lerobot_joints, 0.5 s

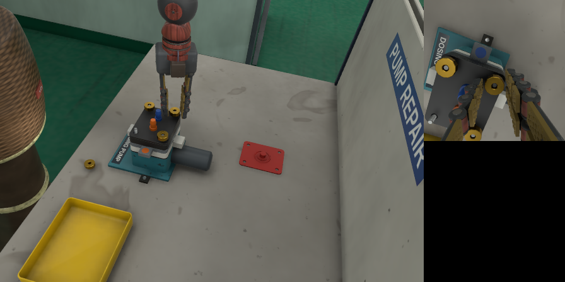R joints 16 24 35 88 0 33 72, 577 -155 151, 0 0 -100, 100 4 0, 32. Torso joints 361. Camera 525 -852 737, 16 69 -71, 99 -13 10
{"j1.pos": 15.9, "j2.pos": 24.2, "j3.pos": 34.7, "j4.pos": 88.3, "j5.pos": 0.1, "j6.pos": 32.6, "j7.pos": 71.6, "grip.pos": 24, "t1.pos": 361.0}

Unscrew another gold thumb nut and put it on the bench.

{"j1.pos": 16.0, "j2.pos": 24.2, "j3.pos": 34.7, "j4.pos": 88.2, "j5.pos": 0.3, "j6.pos": 32.8, "j7.pos": 136.0, "grip.pos": 25, "t1.pos": 361.0}
